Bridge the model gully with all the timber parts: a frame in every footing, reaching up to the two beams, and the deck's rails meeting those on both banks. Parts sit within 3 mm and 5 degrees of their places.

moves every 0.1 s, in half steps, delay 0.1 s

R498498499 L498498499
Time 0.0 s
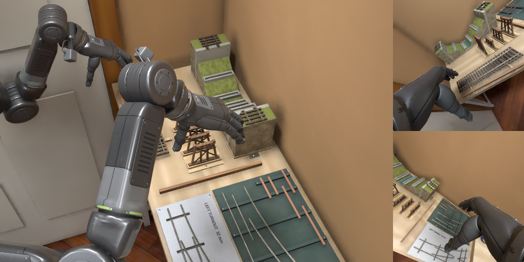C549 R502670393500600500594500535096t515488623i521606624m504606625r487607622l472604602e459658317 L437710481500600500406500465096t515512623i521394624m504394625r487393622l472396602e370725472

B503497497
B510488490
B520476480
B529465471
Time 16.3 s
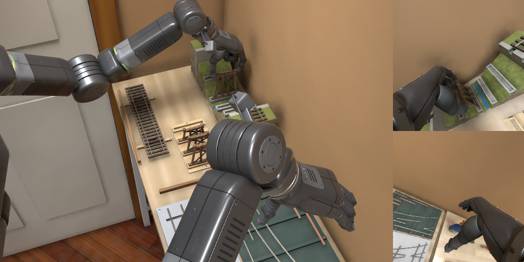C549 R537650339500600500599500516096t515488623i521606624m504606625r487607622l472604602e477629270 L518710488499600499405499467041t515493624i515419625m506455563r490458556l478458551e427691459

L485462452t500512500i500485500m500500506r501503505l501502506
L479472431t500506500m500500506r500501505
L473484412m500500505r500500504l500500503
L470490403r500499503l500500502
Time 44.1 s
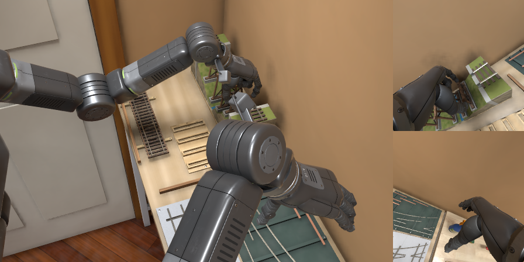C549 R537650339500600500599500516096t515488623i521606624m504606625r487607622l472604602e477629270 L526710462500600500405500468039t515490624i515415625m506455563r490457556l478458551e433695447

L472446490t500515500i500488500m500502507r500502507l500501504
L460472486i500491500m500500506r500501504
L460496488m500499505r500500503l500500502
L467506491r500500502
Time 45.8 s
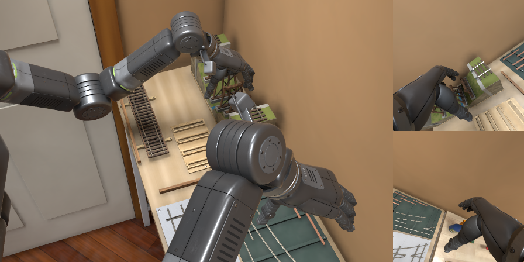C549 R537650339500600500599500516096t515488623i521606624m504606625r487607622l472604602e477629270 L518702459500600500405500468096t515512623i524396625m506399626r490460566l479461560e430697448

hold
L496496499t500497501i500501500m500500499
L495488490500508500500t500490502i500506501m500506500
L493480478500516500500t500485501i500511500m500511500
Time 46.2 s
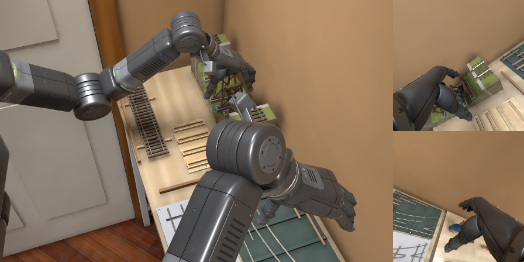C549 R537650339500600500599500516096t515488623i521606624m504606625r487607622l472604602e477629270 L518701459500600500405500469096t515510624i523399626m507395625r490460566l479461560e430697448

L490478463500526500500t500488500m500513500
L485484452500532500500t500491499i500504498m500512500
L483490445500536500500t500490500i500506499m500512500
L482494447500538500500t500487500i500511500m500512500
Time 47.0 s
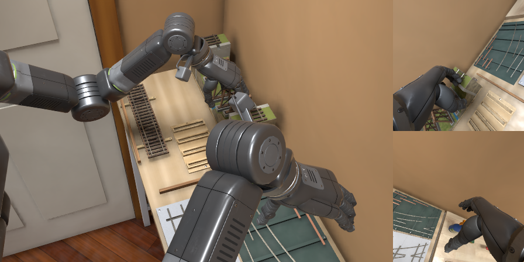C549 R537650339500600500599500516096t515488623i521606624m504606625r487607622l472604602e477629270 L513698443500600500401500511040t515480624i523424625m506426625r490460566l479461560e429698448

L486510459500536500500t500492500i500505500m500505500
L486512459500536500500t500497500i500505500m500504500
L488516462500538500500i500502500
L487520464500538500500t501495498i500505499m500505499r500500499l500500499
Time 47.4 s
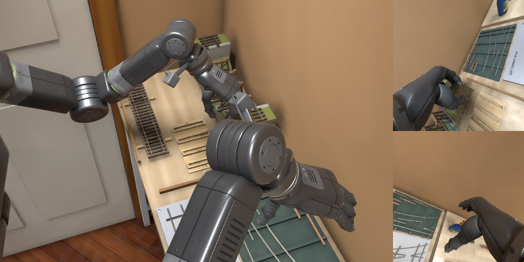C549 R537650339500600500599500516096t515488623i521606624m504606625r487607622l472604602e477629270 L511701435500600500406500535023t515472625i523433626m506435625r490460566l479461560e428699448

L488522466500538500500t500498499i500502499m500501499r499500500l500500499
L490526469498538499500t501493499i500503499m500503499r500500499
L491528471498538499500t500502500i500499500m500499500r500500501l500500501
L490532473498538499500t500498500i500501500m500502500r500500499l500500499
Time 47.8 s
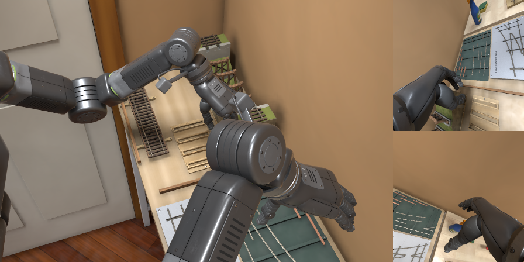C549 R537650339500600500599500516096t515488623i521606624m504606625r487607622l472604602e477629270 L509706429500600500418500557015t515467623i523437624m506438624r490460565l479461559e427699448

L491534476500536500500t500503501i500499501m500498501r500500501l500500501
L491538478500536500500t500502501
L493538478500536500500
L492540480500536500500
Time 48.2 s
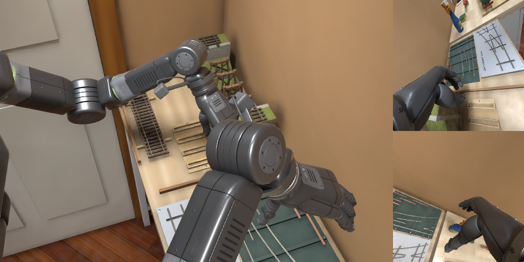C549 R537650339500600500599500516096t515488623i521606624m504606625r487607622l472604602e477629270 L508713424500600500435500576019t515470624i524436625m506436625r490460566l478461560e427700447

L494542481500536500500e506502487
L492544480500534500500
L493546478500534500500
L492548480500532500500
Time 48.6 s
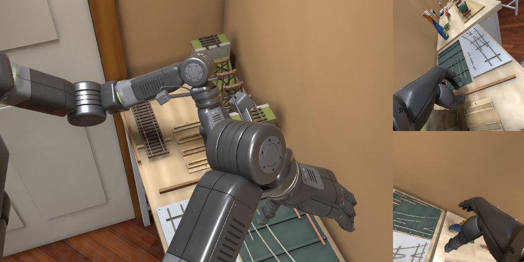C549 R537650339500600500599500516096t515488623i521606624m504606625r487607622l472604602e477629270 L507721420500600500454500589019t515470624i524436625m506436625r490460567l478461560e427700446

L494544485500524500500
L496534492500514500500
L497520497
hold
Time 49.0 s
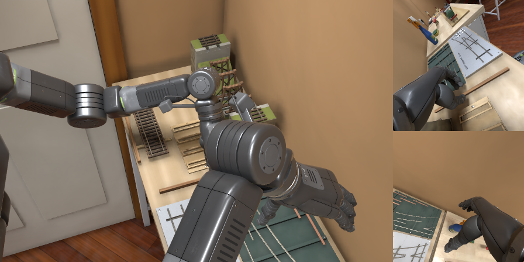C549 R537650339500600500599500516096t515488623i521606624m504606625r487607622l472604602e477629270 L506730418500600500468500595019t515470624i524436625m506436625r490460567l478461560e428701444

hold
L498498499
hold
L498504499
L498514499499502497500
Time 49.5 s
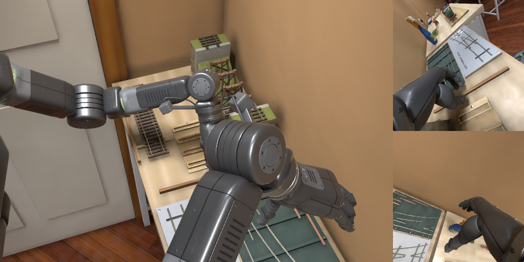C549 R537650339500600500599500516096t515488623i521606624m504606625r487607622l472604602e477629270 L506730418500600500468500595019t515470624i524436625m506436625r490460567l478461560e428701444

L498524499
L498526499
L500524500
L499518502
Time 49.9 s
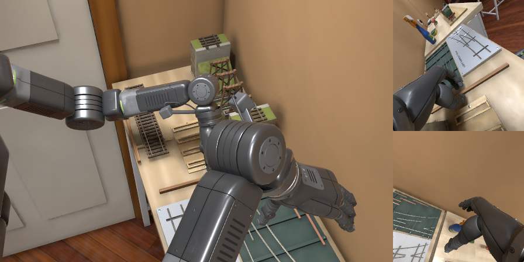C549 R537650339500600500599500516096t515488623i521606624m504606625r487607622l472604602e477629270 L506735418501600500468501595019t515470624i524436625m506436625r490460567l478461560e427702444

L498512499
L498504499
hold
hold
Lt500495500i500505500m500505500
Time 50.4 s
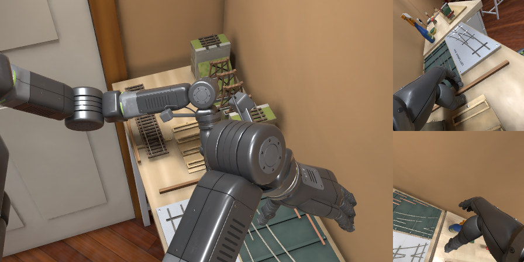C549 R537650339500600500599500516096t515488623i521606624m504606625r487607622l472604602e477629270 L506737418501600500468500595019t515470624i524436625m506436625r490460567l478461560e426702443

hold
Lt500495500i500506500m500505500
Lt500495500i500506500m500505500
Lt500495500i500506500m500505500
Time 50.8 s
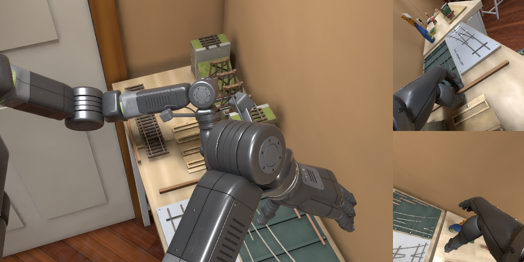C549 R537650339500600500599500516096t515488623i521606624m504606625r487607622l472604602e477629270 L506737418501600500468500595010t515467625i524442626m506442625r490460567l478461560e427702443

Lt500494500i500506500m500505500
Lt500499500i500501500
Lt500494498i499503499m500502499r500500499l501500499
Lt501489496i499505497m499504497r500500497l501500497
hold
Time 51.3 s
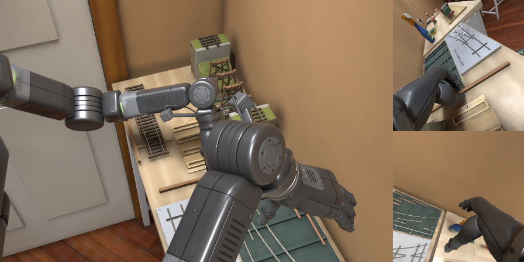C549 R537650339500600500599500516096t515488623i521606624m504606625r487607622l472604602e477629270 L506737418501600500468500595005t515466625i524445626m507445626r490460566l479461560e427702443

Lt501488497i499506498m499505498r500500497l501500497
Lr500500497l501500497
Lm500505498r500500497
Lr500500497l500500498
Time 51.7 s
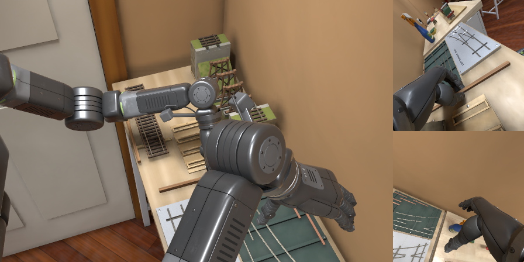C549 R537650339500600500599500516096t515488623i521606624m504606625r487607622l472604602e477629270 L506737418501600500468500595004t515464625i524446626m506445626r490460562l479461556e427702443

Lr500500497l500500498
Ll501501500
Lt500493498i499505499
hold
Li499505498
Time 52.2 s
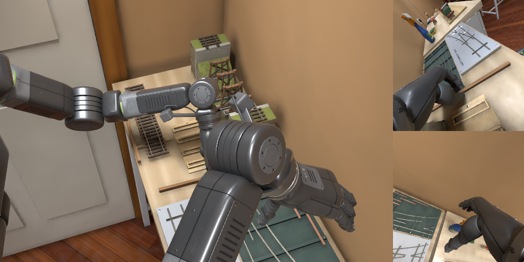C549 R537650339500600500599500516096t515488623i521606624m504606625r487607622l472604602e477629270 L506737418501600500468500595004t515464625i524446626m506445626r490460559l480462554e427702443

hold
Li499504498
hold
hold
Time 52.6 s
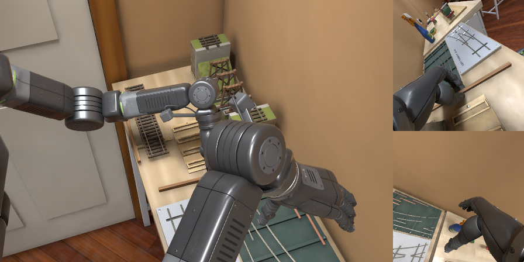C549 R537650339500600500599500516096t515488623i521606624m504606625r487607622l472604602e477629270 L506737418501600500468500595004t515465625i524446626m506446625r490460559l480462554e427702443

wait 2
L497484501
L497464501
L497428501
L497402503
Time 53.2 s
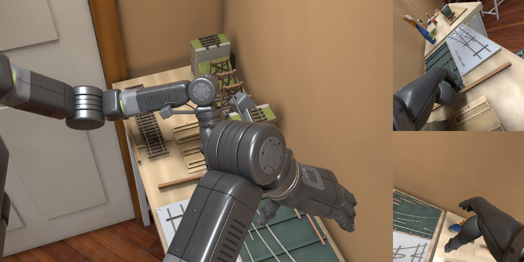C549 R537650339500600500599500516096t515488623i521606624m504606625r487607622l472604602e477629270 L506733418501600500468501595004t515465625i524446626m506446625r490460559l480462554e427702444

L495384509
L490380516
L483388524e519456543
L478400535500498500500e506448563
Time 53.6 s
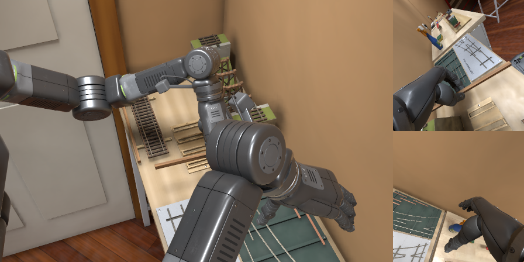C549 R537650339500600500599500516096t515488623i521606624m504606625r487607622l472604602e477629270 L505712420501600500468501595004t515465625i524446626m506446625r490460559l480462554e431697447

L472424545500486500500e486460565
L468442555500472500500
L467462558500464500500
L470474562501460498500
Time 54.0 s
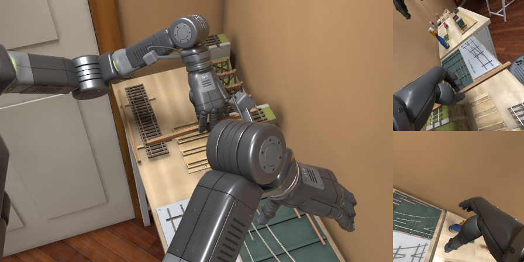C549 R537650339500600500599500516096t515488623i521606624m504606625r487607622l472604602e477629270 L500698429501600500458500591004t515465625i524446626m506446625r490460559l480462554e429690458

L479482562503456499500
L487484561503456499500
L497486558501456498500
L502486556501456496500
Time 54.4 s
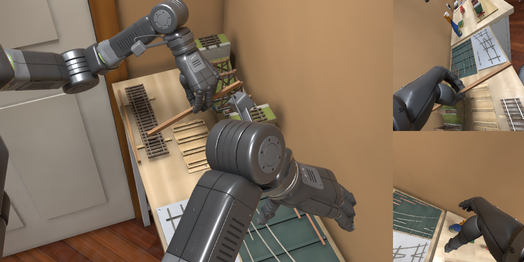C549 R537650339500600500599500516096t515488623i521606624m504606625r487607622l472604602e477629270 L497695441502600502434500575004t515465625i524446626m506446625r490460559l480462554e420690465

L509488554503456497500
L512486551503456497500
L517488550503456499500
L520488547503458499500
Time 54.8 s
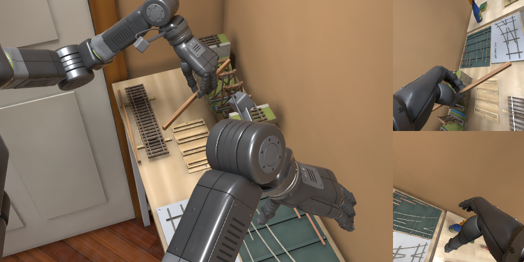C549 R537650339500600500599500516096t515488623i521606624m504606625r487607622l472604602e477629270 L499693451503600503415501552004t515465625i524446626m506446625r490460559l480462554e416690468

L524488548503456497500
L526488547501456496500
L526490547501456496500
L529490546503458497500
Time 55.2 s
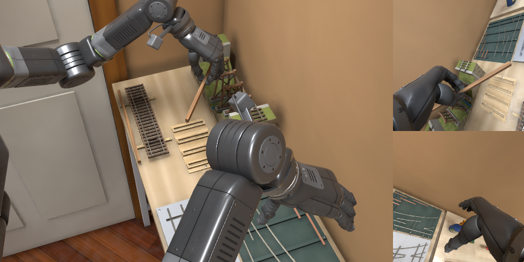C549 R537650339500600500599500516096t515488623i521606624m504606625r487607622l472604602e477629270 L504691461503600505403502526004t515465625i524446626m506446625r490460559l480462554e417688468

L531494546503458497500
L532496549503456497500
L533502552503456499500
L533508552503456497500
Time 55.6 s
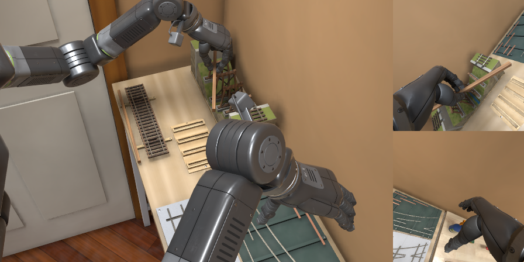C549 R537650339500600500599500516096t515488623i521606624m504606625r487607622l472604602e477629270 L510690471503600507400503497004t515465625i524446626m506446625r490460559l480462554e420687468

L530522548503460497500
L523536538503466497500
L514540522501476498500
L506536508501486498500
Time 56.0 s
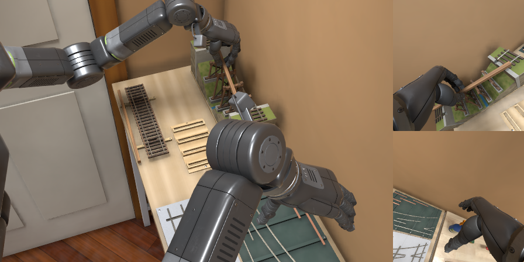C549 R537650339500600500599500516096t515488623i521606624m504606625r487607622l472604602e477629270 L515696480502600509404504472004t515465625i524446626m506446625r490460559l480462554e423687466

L499522502
hold
hold
hold
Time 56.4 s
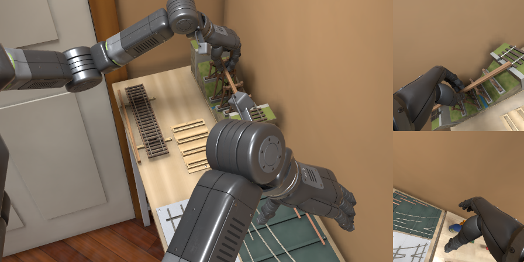C549 R537650339500600500599500516096t515488623i521606624m504606625r487607622l472604602e477629270 L516700481502600509405505468004t515465625i524446626m506446625r490460559l480462554e422689465

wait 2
L499496497499498502500
L499496497499496504500
L499496497500494506500
L499496497
L499500497
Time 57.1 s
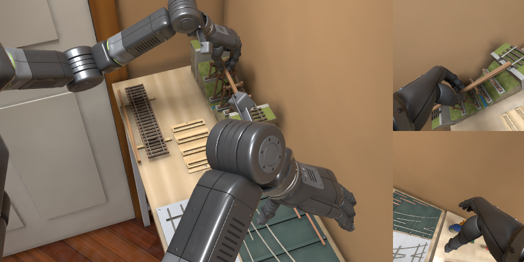C549 R537650339500600500599500516096t515488623i521606624m504606625r487607622l472604602e477629270 L516700481500600509406503466004t515465625i524446626m506446625r490460559l480462554e424688464

L499506497499498502500
L498510499
L498510499
L499510497
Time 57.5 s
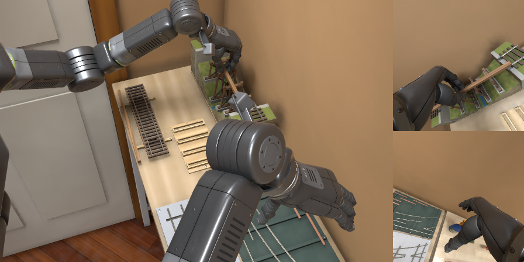C549 R537650339500600500599500516096t515488623i521606624m504606625r487607622l472604602e477629270 L516701481498600509406501465004t515465625i524446626m506446625r490460559l480462554e424688464

L499510497
L499510497
L498508499
L497506497
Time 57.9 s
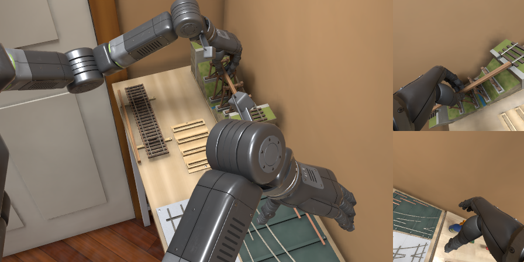C549 R537650339500600500599500516096t515488623i521606624m504606625r487607622l472604602e477629270 L516703481498600509406501465004t515465625i524446626m506446625r490460559l480462554e424689464

L497504497
L497502497
L499502497
L499502496
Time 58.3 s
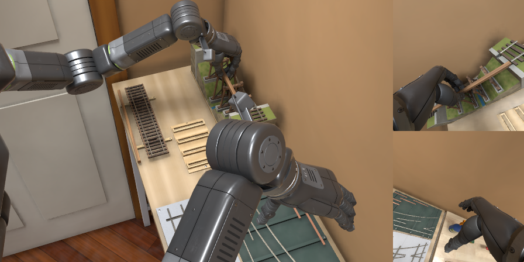C549 R537650339500600500599500516096t515488623i521606624m504606625r487607622l472604602e477629270 L516705480498600509406501465004t515465625i524446626m506446625r490460559l480462554e423690463

L500502494498498499500
L498504495497498497500
L499506497495500496500
L498508499494502498500
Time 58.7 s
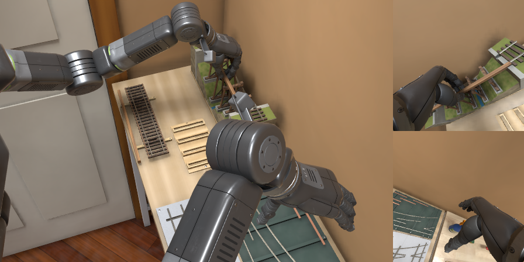C549 R537650339500600500599500516096t515488623i521606624m504606625r487607622l472604602e477629270 L516706480498600508407501464004t515465625i524446626m506446625r490460559l480462554e423690463

L500506500494504498500
L500506500494502498500
L499504502
L497506501494500498500
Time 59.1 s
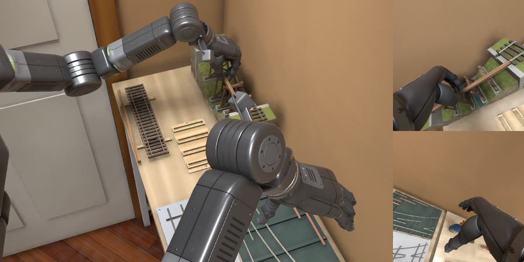C549 R537650339500600500599500516096t515488623i521606624m504606625r487607622l472604602e477629270 L516708480500600504406501466004t515465625i524446626m506446625r490460559l480462554e422691463

L496504501
hold
L498498499500498500500
L498498499
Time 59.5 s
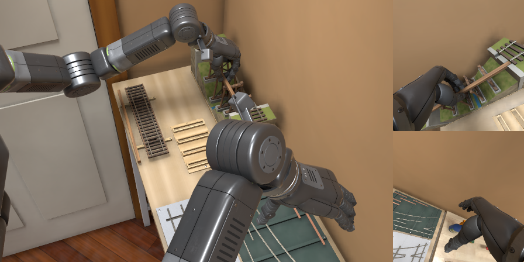C549 R537650339500600500599500516096t515488623i521606624m504606625r487607622l472604602e477629270 L516709480501600501406501466004t515465625i524446626m506446625r490460559l480462554e421691463

hold
Lt500494498i499503499m500504498l500501500
Lt500498499i500501499m500501499l500500501
L498496499t500501500i500499500m500499500l500499500
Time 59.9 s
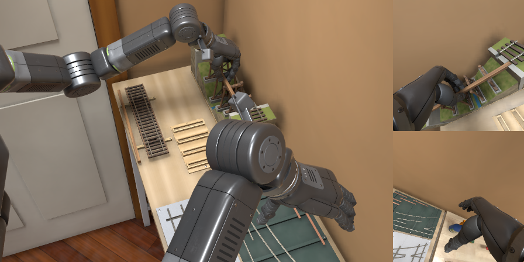C549 R537650339500600500599500516096t515488623i521606624m504606625r487607622l472604602e477629270 L516709480501600501406501465004t515465625i524446626m506446625r490460559l480462554e421691463

Lt500501500l500499500
L498494499t500502500i500498500m500498500
L497480497t500502500i500497500m500497500
L497464497t500504500i500494500m500494500r500500501l501500501
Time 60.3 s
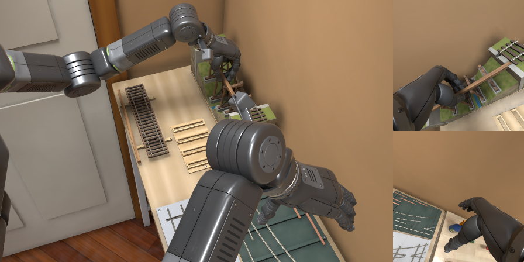C549 R537650339500600500599500516096t515488623i521606624m504606625r487607622l472604602e477629270 L516709481501600501406501465008t515467625i524445626m506444625r490460559l479461554e421691463

L491448497i500493500m500494500r500500503l500500502
L481444493t500501499r500500504
L462458489500502500500l500500502
L444476485i499499500r500500502
